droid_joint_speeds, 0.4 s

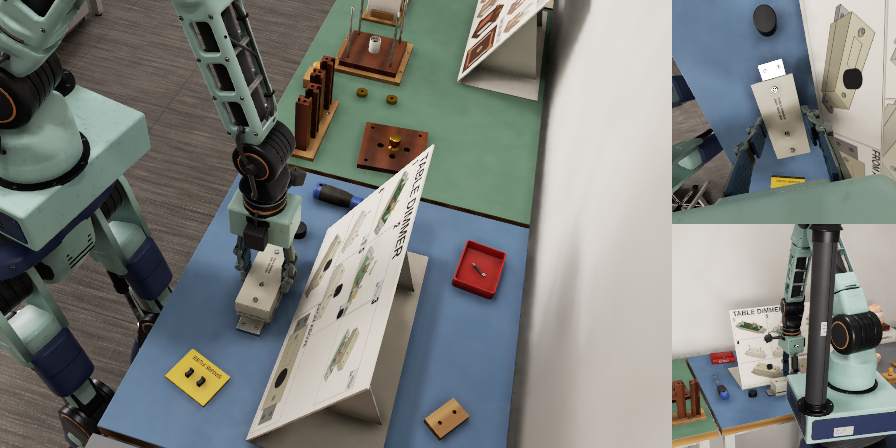R joints -18 31 -5 130 9 19 -96, 379 85 894, 0 0 -100, 98 20 0, 57. Torso joints 431. Base. Camera 710 -442 1750, -25 61 -76, 89 46 7

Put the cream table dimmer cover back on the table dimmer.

[0.00, 0.01, 0.01, 0.00, 0.00, -0.02, 0.00, 0.66, 0.000, 0.000, 0.000, 0.000]
